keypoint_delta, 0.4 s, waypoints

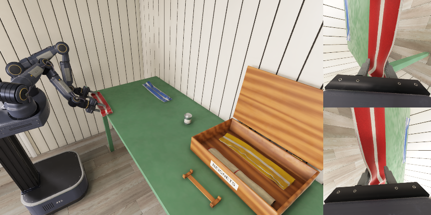R -480 777 1183, 70 57 43, 48 -82 30, 40. L -610 777 1392, 70 57 43, -48 82 -30, 41. Base. Camera 794, 0 55 84, 100 1 0

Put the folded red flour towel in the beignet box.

R499498499504492503494509497 L498497499506492504495510497 B500500500
